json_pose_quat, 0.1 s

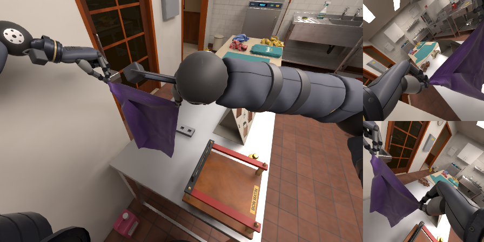R 459 113 432, 22 21 -95, 95 18 26, 0, tips 14 40 125, 17 51 126, 6 45 63, -10 43 56, -22 42 51. L 528 397 434, 26 -17 -95, -79 53 -31, 0, tips 15 -41 125, 25 -50 126, 6 -50 126, -10 -43 56, -22 -42 51. Base. Head 14 45. Camera 129 20 695, 69 17 -71, 24 -97 0
{"right": {"position": [0.459, 0.113, 0.432], "rotation": [0.018, 0.622, 0.768, 0.153], "gripper": 0.000, "thumb": [0.014, 0.040, 0.125], "index": [0.017, 0.051, 0.126], "middle": [0.006, 0.045, 0.063], "ring": [-0.010, 0.043, 0.056], "little": [-0.022, 0.042, 0.051]}, "left": {"position": [0.528, 0.397, 0.434], "rotation": [0.076, -0.462, 0.872, -0.140], "gripper": 0.000, "thumb": [0.015, -0.041, 0.125], "index": [0.025, -0.050, 0.126], "middle": [0.006, -0.050, 0.126], "ring": [-0.010, -0.043, 0.056], "little": [-0.022, -0.042, 0.051]}, "base": [0.000, 0.000, 0.000], "head": [0.245, 0.784]}

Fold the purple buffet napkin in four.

{"right": {"position": [0.458, 0.110, 0.433], "thumb": [0.015, 0.047, 0.123], "index": [0.018, 0.044, 0.124], "middle": [0.006, 0.044, 0.066], "ring": [-0.010, 0.042, 0.058], "little": [-0.021, 0.041, 0.053]}, "left": {"position": [0.528, 0.398, 0.434], "thumb": [0.016, -0.054, 0.121], "index": [0.022, -0.044, 0.123], "middle": [0.006, -0.045, 0.123], "ring": [-0.010, -0.044, 0.056], "little": [-0.021, -0.042, 0.051]}}
